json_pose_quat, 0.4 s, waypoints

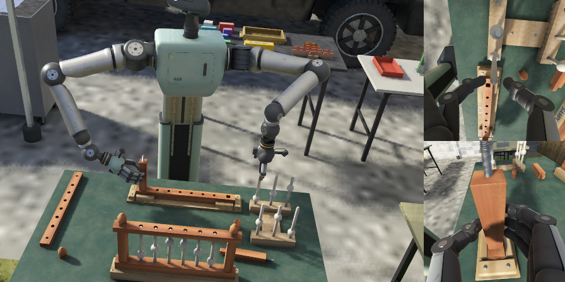R 328 -218 919, 20 91 -37, 98 -21 2, 29, tips 0 -26 144, 23 22 146, 0 21 147, -23 21 147. L 436 296 996, 0 0 -100, 98 -18 0, 26, tips 0 23 145, 23 -103 129, 0 -21 146, -23 -103 129. Base. Camera 1878 -232 2199, -80 17 -57, 14 99 9
{"right": {"position": [0.328, -0.218, 0.919], "rotation": [0.349, -0.639, -0.525, -0.441], "gripper": 0.029, "thumb": [0.000, -0.026, 0.144], "index": [0.023, 0.022, 0.146], "middle": [0.000, 0.021, 0.147], "ring": [-0.023, 0.021, 0.147]}, "left": {"position": [0.436, 0.296, 0.996], "rotation": [0.000, -0.769, -0.640, 0.002], "gripper": 0.026, "thumb": [0.000, 0.023, 0.145], "index": [0.023, -0.103, 0.129], "middle": [0.000, -0.021, 0.146], "ring": [-0.023, -0.103, 0.129]}, "base": [0.000, 0.000, 0.000]}

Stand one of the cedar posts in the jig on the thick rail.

{"right": {"position": [0.328, -0.218, 0.921], "rotation": [0.351, -0.639, -0.525, -0.438], "gripper": 0.042, "thumb": [0.000, -0.033, 0.144], "index": [0.023, 0.029, 0.146], "middle": [0.000, 0.030, 0.147], "ring": [-0.023, 0.030, 0.147]}, "left": {"position": [0.437, 0.297, 0.929], "rotation": [0.000, -0.771, -0.636, 0.002], "index": [0.023, -0.102, 0.129], "ring": [-0.023, -0.102, 0.129]}, "base": [0.000, 0.000, -0.001]}
